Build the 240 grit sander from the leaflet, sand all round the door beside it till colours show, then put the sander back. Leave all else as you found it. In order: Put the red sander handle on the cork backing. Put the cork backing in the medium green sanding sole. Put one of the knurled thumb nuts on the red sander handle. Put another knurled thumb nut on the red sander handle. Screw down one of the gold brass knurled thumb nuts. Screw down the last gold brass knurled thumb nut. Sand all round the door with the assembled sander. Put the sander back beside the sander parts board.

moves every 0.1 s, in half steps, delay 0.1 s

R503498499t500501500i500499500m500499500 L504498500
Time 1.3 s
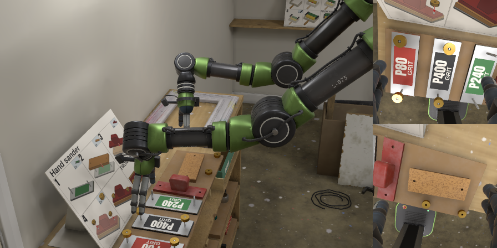C527 R490684607495600500492500600126t500425646i512574647m488574647e578630612 L462691524493600501521500598126t500575645i512426647m488426647e548621500

R504504484502506505500t500509500i500491500m500491500
R504514458505514515500t500512500i500488500m500488500
R505526431505522524500t500511500i500489500m500489500
R507532414508526529500t500510499i500490499m500490499
R506532405506528533500t500511500i500489500m500489500
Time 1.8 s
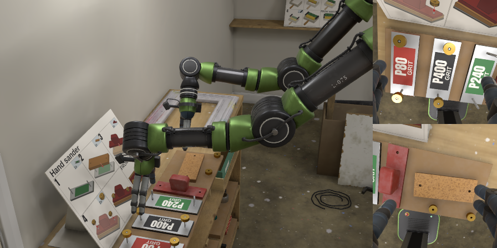C527 R490687600487599503500497600107t500437646i512561647m488561647e583634609 L462691524493600501521500598126t500575645i512426647m488426647e548622500

R507534403505530535500t500511500i500489500m500489500
R505536403503530536500t500512500i500488500m500488500
R506536405503530536500t500511500i500489500m500489500
R506532412501526535500t500511500i500489500m500489500
R507528421500522532500t500511500i500488500m500488500
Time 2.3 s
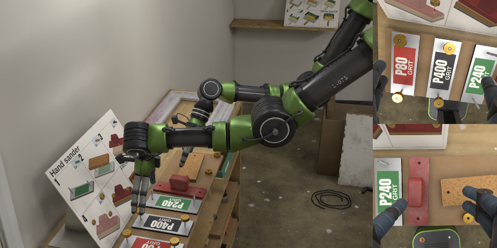C527 R490695579464593512524497597070t500456646i512543647m488543647e601644599 L462691524493600501521500598126t500575645i512426647m488426647e548621500

R505520441498516525500t500501500i500499500m500499500
R504512465t500509499i500493499m500493499
Rt500504500i500496500m500496500
Rt500505500i500495500m500495500
Rt500507499i500494500m500494500
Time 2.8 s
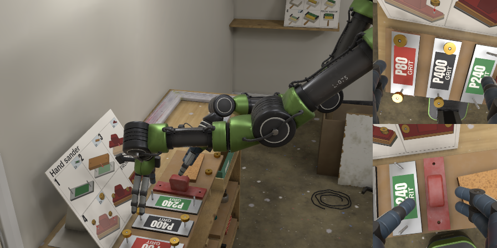C527 R490697572455588514531500595053t500465646i512534647m488534647e606646597 L462691524493600502521500598126t500575645i512426647m488426647e548621500

Rt500518496i500487498m500487498
Rt500501500i500499500m500499500
Rt500495501i500503500m500503500
R504498502
R506498502
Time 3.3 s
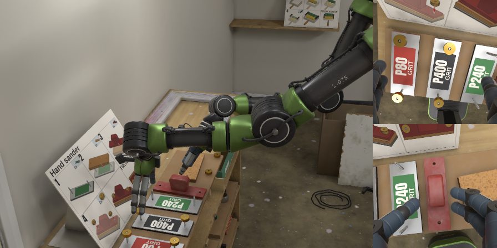C527 R490697572455588514531500595047t500468645i512532646m488532646e606646597 L462691524493600502521500598126t500575645i512426647m488426647e548621500

hold
R504498502
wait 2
R485516505502502501500
R468534509
R465556512
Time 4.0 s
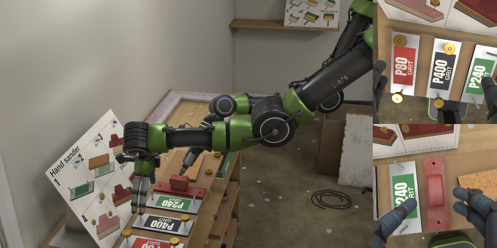C527 R489699572455588515531500595049t500466645i512533646m488533646e604646596 L462691524493600502521500598126t500575645i512426647m488426647e548621500

R473566508 L502498501
R487566505
R497556503
R501544503
R504534502
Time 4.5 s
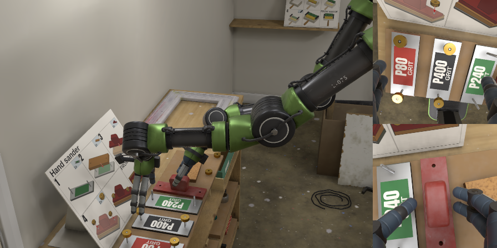C527 R485710573455588515531499595049t500466645i512533646m488533646e599643596 L462691524493600502521500598126t500575645i512426647m488426647e548621500

R504522502500500500500
hold
hold
Rt500504500i500496500m500496500
Rt500512500i500489500m500489500
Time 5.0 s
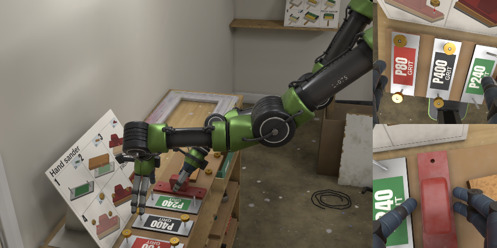C527 R485715573455588515531499595049t500466645i512533646m488533646e598643596 L462691524493600502521500598126t500575645i512426647m488426647e548621500

Rt500512500i500489500m500489500
Rt500511500i500489500m500489500
Rt500503499i500498500m500498500
Rt500510496i500493498m500493498
Rt500520490i500485494m500485494
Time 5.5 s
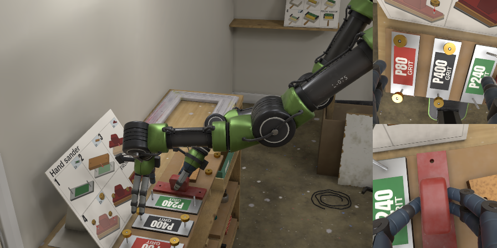C527 R485715573455588515531500595029t500477646i512523647m488523647e598643596 L462691524493600502521500598126t500575645i512426647m488426647e548621500

Rt500525488i500481492m500481492
R502498501t500523489i500481493m500481493
Rt500524490i500479493m500479493
hold
hold
R504466502500502500500 L528502520502512501500t500491500i500509500m500509500
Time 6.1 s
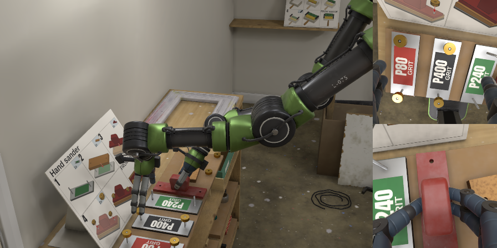C527 R485715573455588515531499595026t500480644i512523646m488523646e598643596 L462691524493600502521500598126t500575645i512426647m488426647e548621500

R507436505498506499500 L552506541504526502500t500488500i500512500m500512500
R520406519499516497500 L576510562505538504500t500489500i500511500m500511500
R541398538497524497500 L588510571507544505500t500489499i500511499m500511499
R562408560497530497500 L593510573507546505500t500489500i500511500m500511500
R578426578497532497500 L593512573507546505500t500489500i500511500m500511500
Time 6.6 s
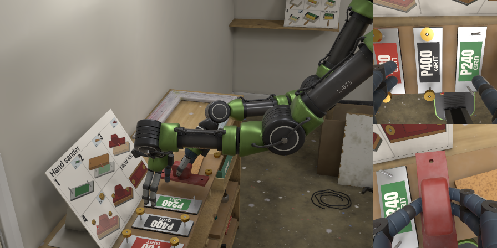C527 R488701577458589518539500592026t500480644i512523646m488523646e603645597 L473693534492599506540498592101t500560646i512442647m488442647e555628502

R587446588500532496500 L593512573507546505500t500496500i500503500m500503500
R592462592500534496500 L591514574507546505500t500487500i500510500m500510500
R595474595499534497500 L591514574508546507500t500498500i500501500m500501500
R599480597501534498500 L592514572508546507500t500487500i500511500m500511500
R599486597501534498500t500523491i500478492m500478492 L593512573507546509500t500502500i500499500m500499500
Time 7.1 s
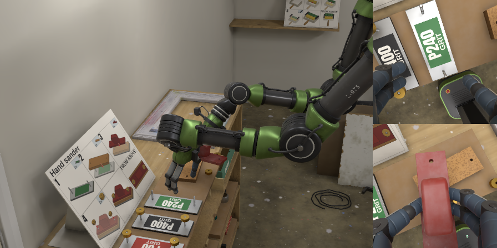C527 R505692595465590525559501581026t500480644i512523646m488523646e620650601 L491696549490599513567497574079t500548646i512452647m488452647e567637506

R599488597501534498500 L593512573507546509500i500499500m500499500
R599492597503534499500 L592512572507546509500
R599492597503534499500 L592514572505546509500
R599494597504534500500 L592514572506546511500
R599492597504534502500 L592514572506546511500
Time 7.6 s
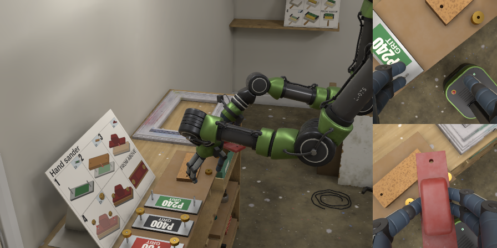C527 R527690616473590534577500563026t500479644i512522646m488522646e641652602 L511699565489597521589500546080t500549646i512452647m488452647e581643510

R597492596504532502500 L592514570505546513500
R596490593504532502500 L592512570505546513500
R590488587506530502500 L592512572505544513500
R582486579506528502500 L590514571505544513500
R569484565506524502500 L587514568505542515500
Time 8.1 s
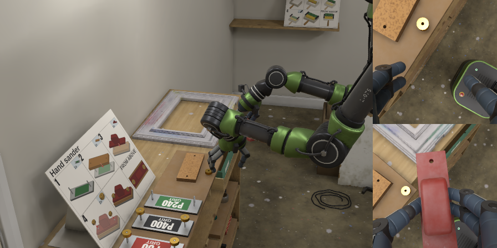C527 R545688635479589540589500545026t500479644i512522646m488522646e655651598 L529702580488595528598508516080t500549646i512452647m488452647e590646513

R554486552504520502500 L582512564505540515500
R537490532 L574510556505536513500
L561508547504530510500
L540504529
L523502514501510503500
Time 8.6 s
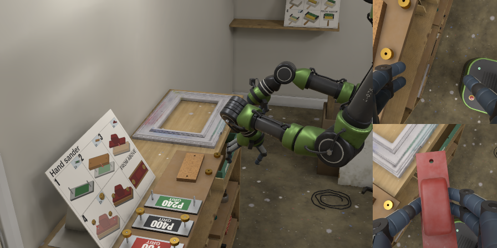C527 R553687642482588543593500537026t500479644i512522646m488522646e659650595 L542704591487593533599516494080t500549646i512452647m488452647e595647515

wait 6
R502496496 L502498496
hold
hold
hold
hold
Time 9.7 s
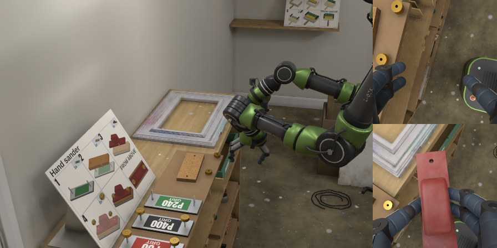C527 R553686642483588543593500537026t500479644i512522646m488522646e659650595 L543704592487593534598516492080t500549646i512452647m488452647e596647515

L503498499 B506500499
B516501496
B527501493
B537502491
R489504500501500498500 B546502489
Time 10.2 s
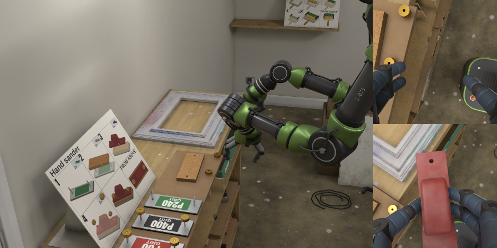C527 R547686644483588544593500536026t500479644i512522646m488522646e653650596 L537703594487593534598517490080t500549646i512452647m488452647e589647516

B551502487
B553502487
B553502487
R507496499 B550502488
B545502489
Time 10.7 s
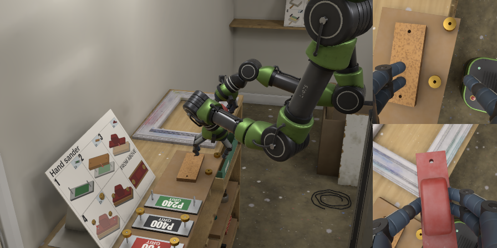C527 R523687654486588545595499531026t500479644i512522646m488522646e629650600 L510704605490593535598516486080t500549646i512452647m488452647e561647523

B538502491
B528501493
B517500495
B507500498
hold
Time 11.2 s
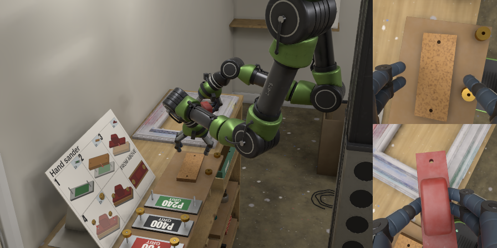C527 R510687660487588545596499529026t500479644i512522646m488522646e613650603 L496704611491593535597516483080t500549646i512452647m488452647e543648529

hold
hold
hold
hold
hold
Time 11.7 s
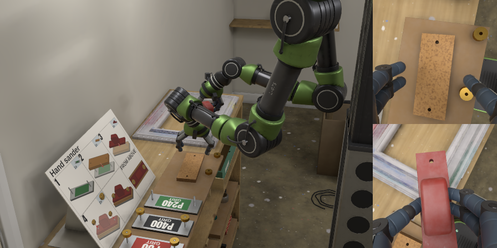C527 R511686660487588545596500529026t500479644i512522646m488522646e613650604 L497704610490593535597517483080t500549646i512452647m488452647e543647529

hold
Rt500523491i500478491m500478491
hold
hold
hold
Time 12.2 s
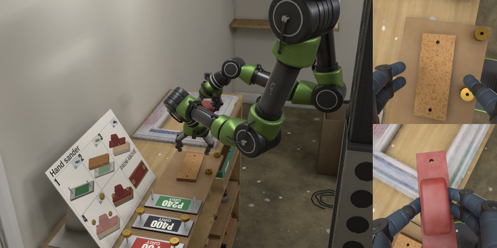C527 R511686660487588545596500529026t500479644i512522646m488522646e613650604 L497704610490593535597517483080t500549646i512452647m488452647e543648529

hold
L495516507489500495500
L492532514478502491500
L491544518469502487500
L491548518467502486500
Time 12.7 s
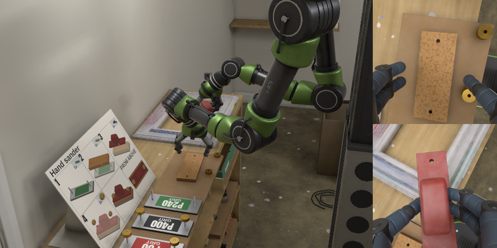C527 R511686660487588545596500529026t500479644i512521646m488522646e613650604 L496708612494596526598511481080t500549646i512452647m488452647e538645535

L493548512469502487500
L497544507472502489500
L499538502480502492500
L503530499
L503520497
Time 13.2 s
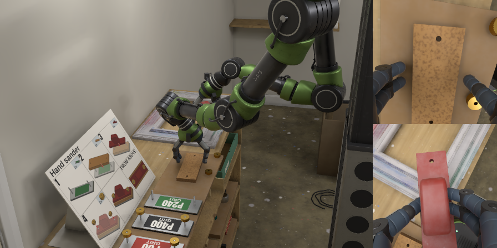C527 R511686660487588545596499529026t500479644i512521646m488522646e613650604 L495717614502600509598500479080t500549646i512452647m488452647e530637547

hold
hold
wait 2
L501500498
L501504498
L501508498
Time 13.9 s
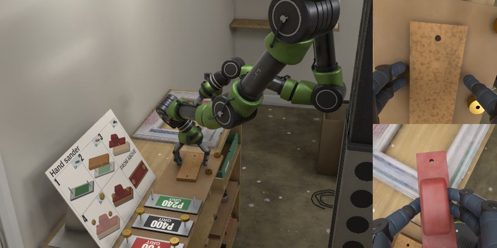C527 R511686660487588545596500529026t500479644i512521646m488522646e613650604 L495719614502600508598500479080t500549646i512452647m488452647e528635549

L502510496
L501510498
L502498496
hold
hold
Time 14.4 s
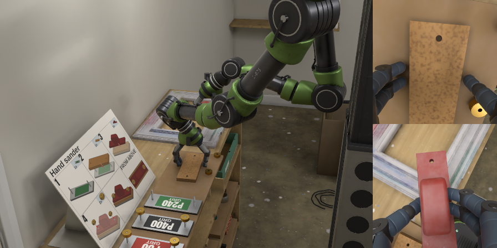C527 R511686660487588545596500529026t500479644i512521646m488522646e613650604 L495720614501600508598500479080t500549646i512452647m488452646e528635549

L501498498
hold
Lm500499500
Lt500497500i500503500m500503500
Lt500489500i500511500m500511500
Lt500497500i500502500m500503500
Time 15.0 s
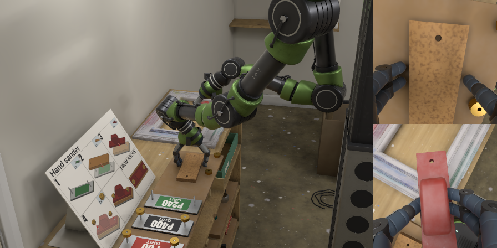C527 R511686660487588545596500529026t500479644i512521646m488522646e613650604 L495720614502600508598500479078t500548646i512453647m488452647e528635549

Lt500493500i500505500m500506500
Lt500490498i500508499m500508499
Lt500488498i500510499m500510499
Lt500489498i500511499m500511499
Lt500489499
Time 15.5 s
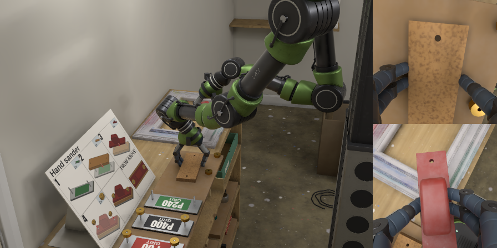C527 R511686660487588545596500529026t500479644i512521646m488522646e613650604 L495720614502600508598500479065t500541645i512458647m488458646e528635549

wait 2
L502476496504496502500
L502454496508494506500
L501440492516486509500
L501438483521478513500
L497438466521468511500
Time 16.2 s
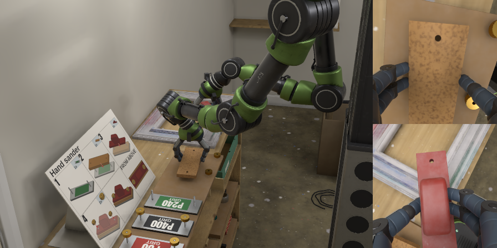C527 R511686660487588545596500529026t500479644i512521646m488522646e613650604 L495712613497599515599505485065t500541645i512458647m488459646e534641542

L492440451519462508500
L485448437512458503500
L478458426507456499500
L475468418503454497500
L475478414502452496500
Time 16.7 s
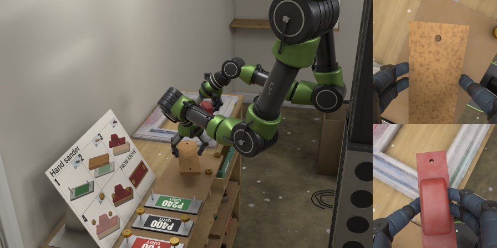C527 R511686660487588545596500529026t500479644i512521646m488522646e613650604 L491702601489597521599508514065t500541645i512458647m488459646e542648527

L474484411502452496500
L474490411502452496500
L474494411500454496500
L474498411500454496500
L473500413498454495500
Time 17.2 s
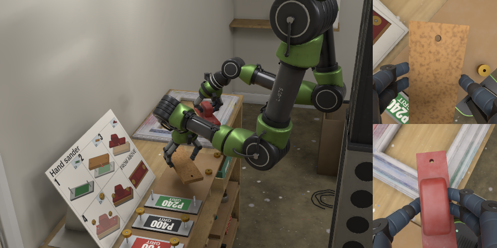C527 R511686660487588545596500529026t500479644i512521646m488522646e613650604 L486700584486597518589505546065t500541645i512458647m488459646e549651516

L474502411498452495500
L473504413496452494500
L473506413496452494500
L475506414497454492500
L473506413497454492500
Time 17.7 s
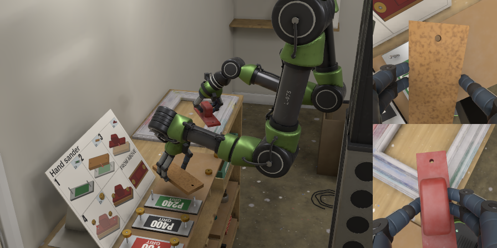C527 R511686660487588545596500529026t500479644i512521646m488522646e613650604 L480701568485598512571502570065t500541645i512458647m488459646e553652512

L475508414497454492500
L473508413497454492500
Rt500522491 L472508415497454492500
L474506416497454492500
L476506421497458492500
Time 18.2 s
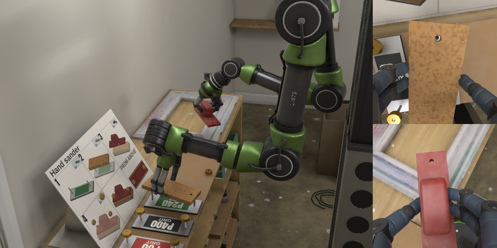C527 R511686660487588545596500529026t500479644i512521646m488522646e613650604 L474703549489599506543500590065t500541645i512458647m488459646e556652508

L481504432496464494500
L487502453498474495500
hold
hold
hold
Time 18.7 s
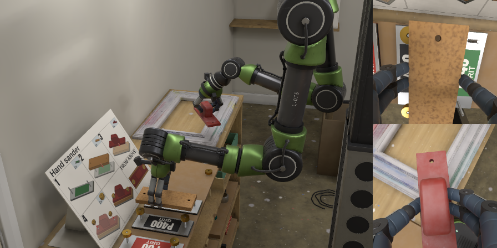C527 R511686660487588545596499529026t500479644i512521646m488522646e613650604 L471704540492600503527499596065t500541645i512458647m488459646e556652508

hold
L509498521
L515496543499502502500
L520494562
L522494567
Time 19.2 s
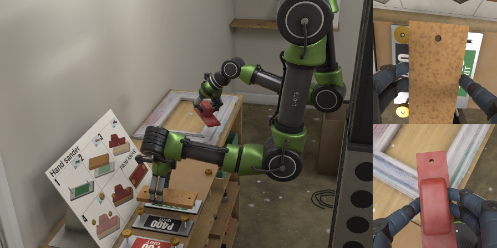C527 R511686660487588545596499529026t500479644i512521646m488522646e613650604 L472704544492600502527500596065t500541645i512458647m488459646e557652508

L520498562
L517506553
L511514537
L506520522
L505516509
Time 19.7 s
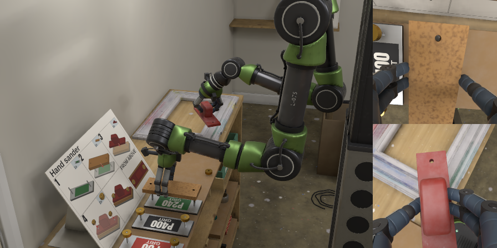C527 R511686660487588545596499529026t500479644i512521646m488522646e613650604 L475705555491600502527500596065t500541645i512458647m488459646e557652508

hold
hold
hold
hold
L500502500
L500506500
